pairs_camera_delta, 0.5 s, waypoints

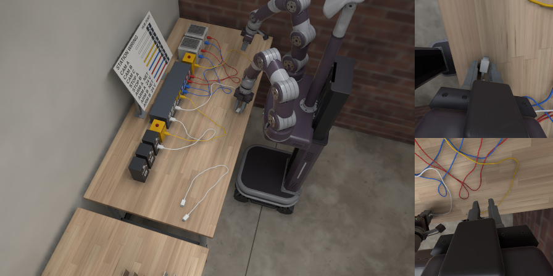R 210 -521 1932, -21 46 86, 29 -81 51, 22. L 178 -164 1907, -20 73 65, -82 -49 30, 29. Base. Camera 1551, 0 -53 -85

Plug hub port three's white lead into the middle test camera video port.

R: position x=+0 y=+0 z=+0 | L: position x=-1 y=+0 z=-1 grip=-29 | base forward=+0 left=+0 turn_left=+0.0
